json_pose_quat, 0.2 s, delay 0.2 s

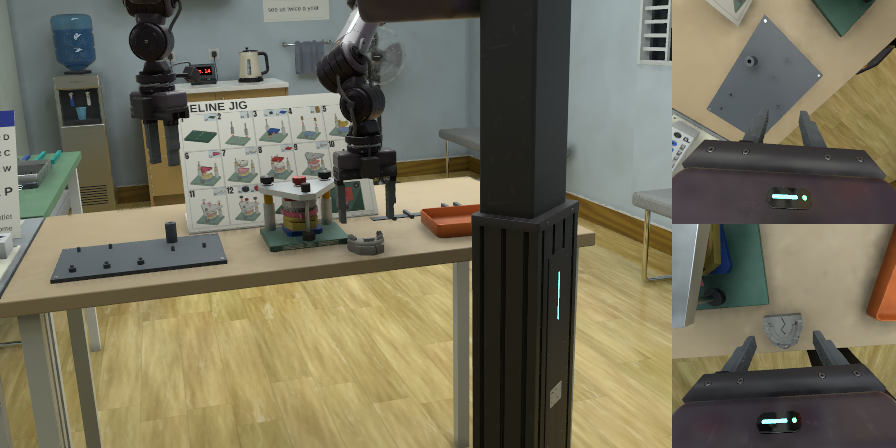R 211 -4 69, 0 0 -100, -61 -79 0, 82. L 487 237 196, 0 0 -100, -100 4 0, 44. Base. Camera -602 1089 413, 61 -75 -26, -78 -62 -5
{"right": {"position": [0.211, -0.004, 0.069], "rotation": [0.000, 0.947, -0.320, 0.001], "gripper": 0.082}, "left": {"position": [0.487, 0.237, 0.196], "rotation": [0.001, -0.694, 0.720, -0.002], "gripper": 0.044}, "base": [0.000, 0.000, 0.000]}

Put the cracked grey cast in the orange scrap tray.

{"right": {"position": [0.211, -0.002, 0.021], "rotation": [0.000, 0.946, -0.323, 0.001]}, "left": {"rotation": [0.001, -0.694, 0.720, -0.001]}}
